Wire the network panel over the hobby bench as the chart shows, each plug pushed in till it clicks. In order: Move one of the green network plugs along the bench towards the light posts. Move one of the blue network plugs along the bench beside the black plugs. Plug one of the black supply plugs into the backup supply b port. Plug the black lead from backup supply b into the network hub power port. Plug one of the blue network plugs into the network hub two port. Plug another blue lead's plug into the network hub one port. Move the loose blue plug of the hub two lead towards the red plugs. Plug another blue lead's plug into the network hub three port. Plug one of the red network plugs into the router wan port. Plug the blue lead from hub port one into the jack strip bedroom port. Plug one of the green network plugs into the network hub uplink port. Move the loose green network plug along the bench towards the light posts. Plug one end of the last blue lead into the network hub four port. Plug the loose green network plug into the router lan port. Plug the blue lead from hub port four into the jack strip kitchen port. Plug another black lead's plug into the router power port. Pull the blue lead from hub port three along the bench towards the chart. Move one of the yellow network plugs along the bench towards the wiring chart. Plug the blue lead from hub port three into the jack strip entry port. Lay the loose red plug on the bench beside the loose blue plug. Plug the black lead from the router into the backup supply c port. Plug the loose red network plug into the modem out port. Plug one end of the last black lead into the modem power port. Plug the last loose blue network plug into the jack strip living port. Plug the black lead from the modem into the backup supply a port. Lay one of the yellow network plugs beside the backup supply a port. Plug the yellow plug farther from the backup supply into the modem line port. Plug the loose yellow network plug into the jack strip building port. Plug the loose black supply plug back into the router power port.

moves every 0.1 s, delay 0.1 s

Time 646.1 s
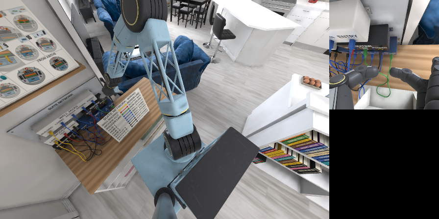C557 R385674404448584515556521580023t500475658i530619662m500522660r470621660e490525364

R530455506500501501500i500505496r500502498
R532457507500502501500i500503497
R533458508501502501500e536478471
R530461507501501501500i500505496e532481472
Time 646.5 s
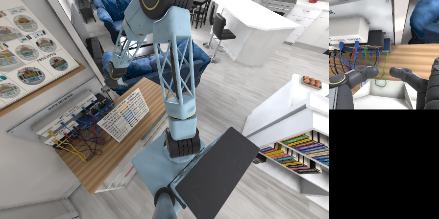C557 R398655407448584517559520578023t500475658i530619662m500522660r470624657e507514352

R527465507500501501500e527484474
R523472507500501501500
R518478506500501501500i500505496
R512484504
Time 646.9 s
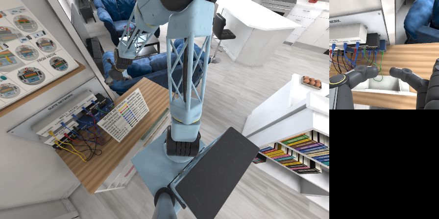C557 R409641410447582520560520578023t500475658i530622659m500522660r470624657e516508342

R507490502i500502498
R503496502
hold
R500500500
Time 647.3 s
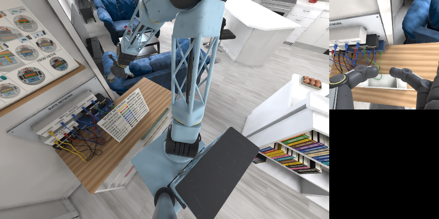C557 R412637411447582520560520577023t500475658i530625657m500522660r470624657e518507340

hold
hold
hold
hold
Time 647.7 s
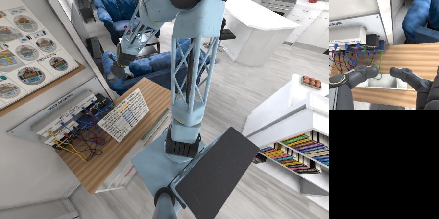C557 R412637411447582520560520577023t500475658i530625657m500522660r470624657e518507340

hold
hold
hold
hold
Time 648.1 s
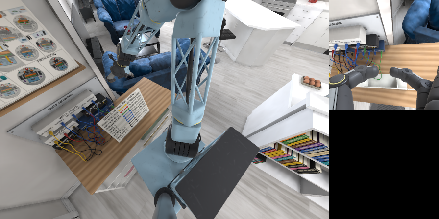C557 R412637411447582520560520577023t500475658i530625657m500522660r470624657e518507340

hold
hold
hold
hold
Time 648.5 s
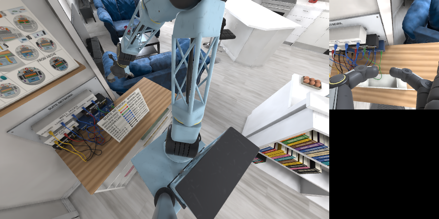C557 R412637411447582520560520577023t500475658i530625657m500522660r470624657e518507340

done
